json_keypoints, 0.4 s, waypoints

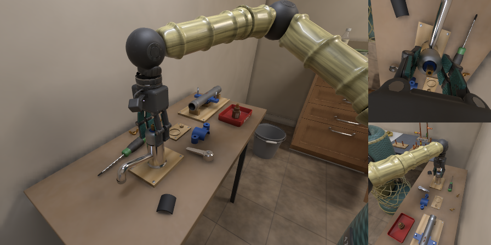R 666 -1 904, 1 0 -100, 100 -1 1, 50. Camera 351 297 1199, 49 -70 -52, -82 -58 0
{"arm": {"points": [665.3, -0.8, 1023.7, 631.6, -1.0, 903.4, 701.3, -1.5, 904.1]}}

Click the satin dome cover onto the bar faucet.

{"arm": {"points": [665.5, -1.4, 1018.6, 636.7, -1.6, 898.3, 696.6, -2.0, 898.9]}}
